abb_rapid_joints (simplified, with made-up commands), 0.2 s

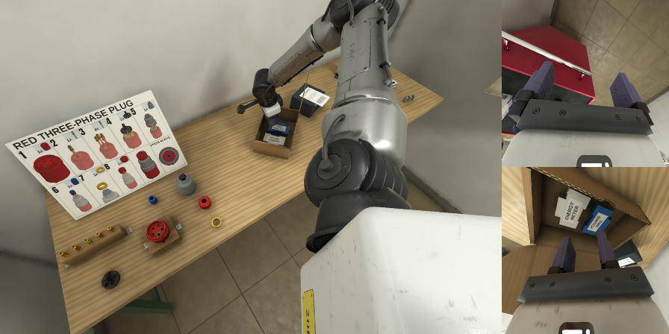R joints 39 107 -92 98 -94 48 -29, 144 -709 128, -20 -15 -97, 43 -90 5, 38. L joints 32 71 -34 127 -104 91 13, 398 355 260, 11 -10 -99, -55 -84 2, 94. Torso joints 490. Base. Head -85 57. Camera 166 -69 766, 5 -54 -84, -100 -9 0
T_ROB_R: MoveAbsJ [39.4,106.9,-92.4,97.8,-93.8,47.9,-29.1], v10, fine, tool0;
T_ROB_R: g_MoveTo 38.3;
T_ROB_L: MoveAbsJ [32.2,71.4,-34.0,127.1,-103.7,90.6,13.1], v10, fine, tool0;
T_ROB_L: g_MoveTo 94.0;
Set_torso [490.2];
Set_base [0.0,0.0,0.0];
Set_head [-84.8,57.2];

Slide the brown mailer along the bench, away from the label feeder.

T_ROB_R: MoveAbsJ [38.1,106.8,-90.8,98.2,-99.2,47.5,-37.8], v60, fine, tool0;
Set_base [0.1,0.0,0.0];
